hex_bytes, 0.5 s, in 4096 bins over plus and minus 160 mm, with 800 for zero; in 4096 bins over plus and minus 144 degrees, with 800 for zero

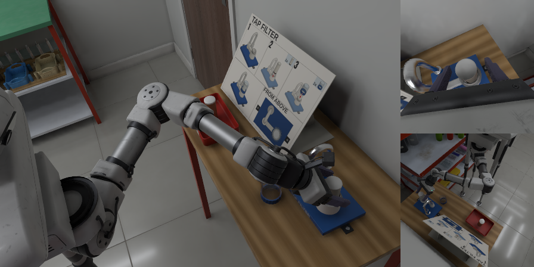R 226 719 461, 74 66 12, 17 0 -99, 78. Camera 840, -10 72 68, 99 14 0

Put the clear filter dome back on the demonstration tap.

8A57FE67F8008008004B1
